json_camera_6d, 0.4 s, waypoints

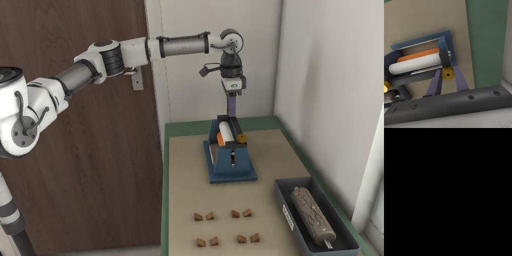R 129 -57 1002, 6 88 47, -5 -47 88, 28. Base. Camera 583, -5 -88 -48
{"arm": {"position": [0.129, -0.057, 1.002], "rotation": [-0.997, 0.079, -0.012, -0.048, -0.470, 0.881], "gripper": 0.028}, "base": [0.000, 0.000, 0.000]}

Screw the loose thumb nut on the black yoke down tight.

{"arm": {"position": [0.129, -0.058, 1.002], "rotation": [-0.668, -0.325, 0.670, 0.742, -0.366, 0.562], "gripper": 0.018}, "base": [0.000, 0.000, 0.000]}
